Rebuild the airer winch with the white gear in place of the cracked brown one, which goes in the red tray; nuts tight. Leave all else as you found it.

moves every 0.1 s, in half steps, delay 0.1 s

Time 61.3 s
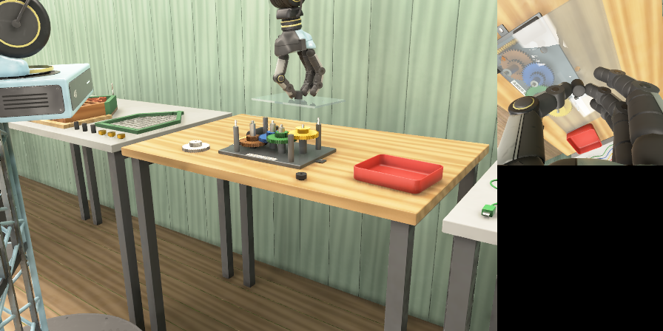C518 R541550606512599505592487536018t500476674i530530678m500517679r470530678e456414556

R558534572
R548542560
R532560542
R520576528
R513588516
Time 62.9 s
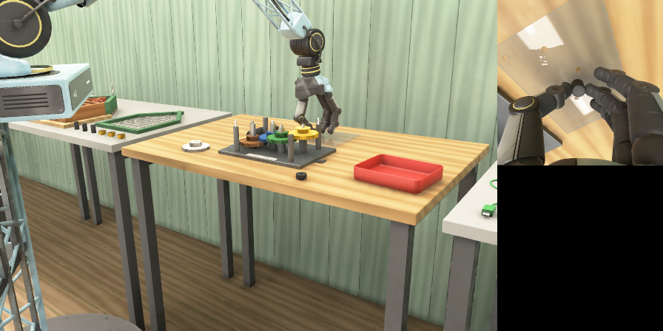C518 R555584623513599505592486536018t500476674i530530678m500517678r470530678e471446570

R501502502497500507500t500499500i500501500m500501500r500501500
R500502500497500507500
R500502500497498507500t500499499i500502500m500501500r500502500
R502500499497498507500i500502500m500501500r500502500
R502488499501500502500t500496500i500505500m500504500r500505500
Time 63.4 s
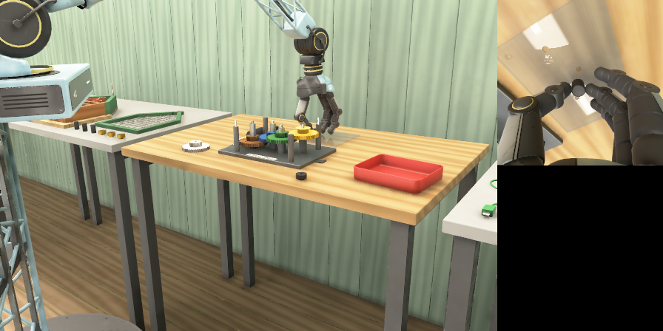C518 R555584624507600503593492537022t500473674i530532678m500519679r470532678e472449569

R499472498502500496500i500503500r500503500
R496450498503500491500i500501500r500501500
R495440492503500491500t500497501i500498500m500505500r500499500
R490444473503500493500t500497501m500507499r500498500
R486460452t500497501i500497500m500509499r500497500
